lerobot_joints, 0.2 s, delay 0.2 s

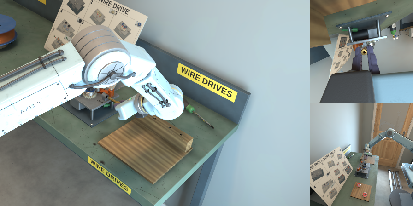R joints 23 61 13 78 23 84 22, 652 -3 72, -1 85 -52, -100 -1 0, 12. Torso joints 520. Base. Camera -4 -545 707, 68 44 -59, 62 -78 14
{"j1.pos": 23.1, "j2.pos": 61.5, "j3.pos": 13.1, "j4.pos": 77.5, "j5.pos": 23.4, "j6.pos": 83.5, "j7.pos": 22.3, "grip.pos": 17, "t1.pos": 520.0, "forward.pos": 0.0, "left.pos": 0.0, "turn_left.pos": 0.0}

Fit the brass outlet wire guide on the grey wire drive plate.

{"j1.pos": 22.7, "j2.pos": 61.3, "j3.pos": 13.2, "j4.pos": 78.1, "j5.pos": 23.8, "j6.pos": 83.0, "j7.pos": 22.4, "grip.pos": 0, "t1.pos": 520.0, "forward.pos": 0.0, "left.pos": -0.1, "turn_left.pos": 0.0}
